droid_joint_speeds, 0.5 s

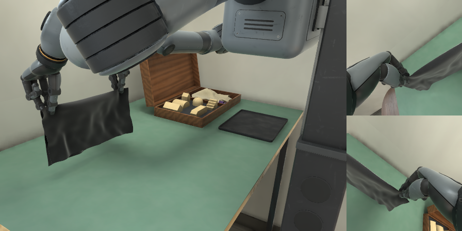R joints 44 27 -71 112 13 -93 85, 491 47 976, 0 -1 -100, 100 -2 0, 0, tips 16 41 125, 24 53 126, 6 51 126, -14 43 56. L joints 0 73 -25 128 32 -57 54, 499 301 977, -1 -1 -100, -100 1 1, 0, tips 16 -37 124, 24 -52 125, 6 -49 124, -14 -43 56. Torso joints 760. Base. Camera -128 745 1224, 48 -81 -34, -85 -52 4

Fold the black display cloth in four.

[-0.06, 0.21, 0.12, 0.05, 0.06, 0.14, -0.12, 1.00, 0.000, 0.000, 0.000, 0.000, 0.000, 0.000, 0.000, 0.000, 0.000, 0.000, 0.000, 0.000, 0.34, -0.26, -0.24, -0.10, -0.10, -0.23, 0.03, 1.00, 0.000, 0.000, 0.000, 0.000, 0.000, 0.000, 0.000, 0.000, 0.000, 0.000, 0.000, 0.000, -0.001, 0.000, 0.000, 0.000]
